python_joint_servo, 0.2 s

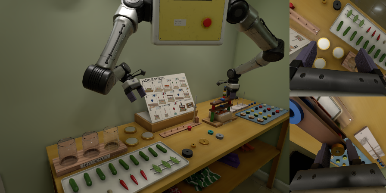R joints 21 60 -54 80 63 -59 109, 400 -492 174, 0 0 -100, 100 -3 0, 40. L joints -41 21 1 135 53 -104 76, 93 214 279, -35 -51 -79, -84 55 2, 94. Torso joints 741. Base. Camera -874 231 594, 95 -5 -31, -5 -100 0
right.servo_j([0.362, 1.039, -0.937, 1.393, 1.100, -1.030, 1.897])
right.gripper.move(0.040)
left.servo_j([-0.716, 0.375, 0.021, 2.350, 0.929, -1.815, 1.332])
left.gripper.move(0.094)
torso.move(0.741)
base.move(0.000, 0.000, 0.000)

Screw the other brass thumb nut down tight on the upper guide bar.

right.servo_j([0.362, 1.046, -0.934, 1.405, 1.101, -1.036, 1.907])
